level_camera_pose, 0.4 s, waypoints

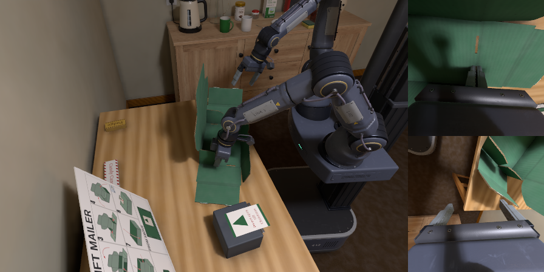R 176 612 1017, -39 92 -4, -77 -35 -53, 110. L 44 742 643, -21 98 2, -11 0 -99, 2. Base. Camera 758, -1 68 73, 100 1 0
R544653504461592496423465447110 L511685411479598502489500401002 B500500500

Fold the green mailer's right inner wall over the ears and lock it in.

R544667504457590494421460454110 L510689411479598502489499401000
